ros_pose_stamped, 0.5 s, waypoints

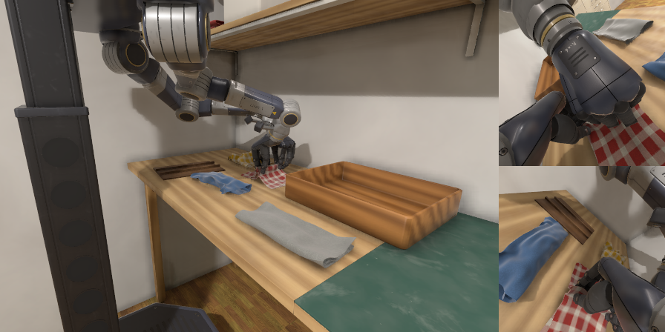R 454 20 804, 0 1 -100, -5 100 1, 1, tips 15 34 125, 21 50 125, 4 49 125, -13 47 122, -27 49 109. L 546 16 805, 0 -1 -100, -5 100 -1, 0, tips 15 -36 126, 21 -51 126, 3 -50 127, -13 -47 122, -28 -49 109. Base. Camera -116 -705 1070, 56 78 -27, 81 -58 1
right_pose: {position: {x: 0.4541, y: 0.0197, z: 0.8041}, orientation: {x: 0.024, y: -1.000, z: -0.006, w: 0.000}}
right_gripper: {position: 0.0009}
right_thumb: {thumb_x: 0.0147, thumb_y: 0.0337, thumb_z: 0.1250}
right_index: {index_x: 0.0211, index_y: 0.0497, index_z: 0.1254}
right_middle: {middle_x: 0.0041, middle_y: 0.0495, middle_z: 0.1253}
right_ring: {ring_x: -0.0126, ring_y: 0.0472, ring_z: 0.1219}
right_little: {little_x: -0.0273, little_y: 0.0491, little_z: 0.1095}
left_pose: {position: {x: 0.5461, y: 0.0156, z: 0.8053}, orientation: {x: -0.027, y: 1.000, z: -0.004, w: 0.001}}
left_gripper: {position: 0.0000}
left_thumb: {thumb_x: 0.0153, thumb_y: -0.0357, thumb_z: 0.1259}
left_index: {index_x: 0.0207, index_y: -0.0508, index_z: 0.1256}
left_middle: {middle_x: 0.0034, middle_y: -0.0501, middle_z: 0.1269}
left_ring: {ring_x: -0.0126, ring_y: -0.0468, ring_z: 0.1219}
left_little: {little_x: -0.0278, little_y: -0.0493, little_z: 0.1094}
base: {forward: 0.0000, left: 0.0000, turn_left: 0.000}

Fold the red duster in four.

right_pose: {position: {x: 0.4535, y: 0.0199, z: 0.8157}, orientation: {x: 0.027, y: -1.000, z: -0.001, w: -0.001}}
right_gripper: {position: 0.0000}
right_thumb: {thumb_x: 0.0165, thumb_y: 0.0491, thumb_z: 0.1203}
right_index: {index_x: 0.0201, index_y: 0.0405, index_z: 0.1217}
right_middle: {middle_x: 0.0045, middle_y: 0.0448, middle_z: 0.1230}
right_ring: {ring_x: -0.0126, ring_y: 0.0483, ring_z: 0.1218}
right_little: {little_x: -0.0273, little_y: 0.0490, little_z: 0.1095}
left_pose: {position: {x: 0.5469, y: 0.0155, z: 0.8166}, orientation: {x: -0.027, y: 1.000, z: -0.002, w: 0.001}}
left_thumb: {thumb_x: 0.0162, thumb_y: -0.0564, thumb_z: 0.1189}
left_index: {index_x: 0.0200, index_y: -0.0428, index_z: 0.1227}
left_middle: {middle_x: 0.0039, middle_y: -0.0432, middle_z: 0.1235}
left_little: {little_x: -0.0277, little_y: -0.0502, little_z: 0.1094}
base: {forward: -0.0004, left: 0.0000, turn_left: 0.000}
